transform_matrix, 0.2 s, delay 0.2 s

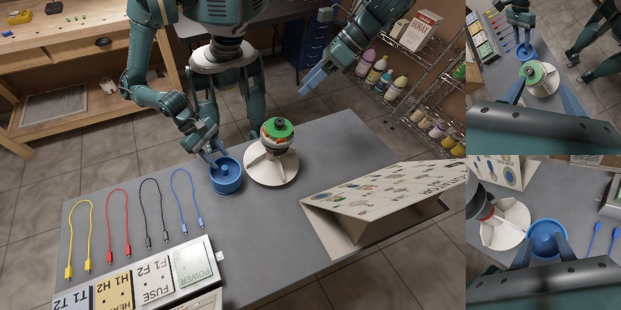R 445 -187 132, 53 38 -76, 58 -82 -1, 46. L 433 73 319, -13 -54 -83, -73 62 -29, 68. Base. Camera 792 -253 676, -53 17 -83, 35 94 -3
right matrix: 0.622 0.578 0.529 0.445 0.434 -0.816 0.381 -0.187 0.652 -0.007 -0.758 0.132; gripper: 0.046
left matrix: -0.675 -0.726 -0.135 0.433 -0.563 0.625 -0.541 0.073 0.477 -0.289 -0.830 0.319; gripper: 0.068
base: 0.000 0.000 0.000

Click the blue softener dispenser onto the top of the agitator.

right matrix: 0.622 0.578 0.529 0.445 0.435 -0.816 0.381 -0.187 0.652 -0.007 -0.759 0.132
left matrix: -0.446 -0.892 -0.072 0.426 -0.646 0.376 -0.664 0.094 0.620 -0.250 -0.744 0.331; gripper: 0.075
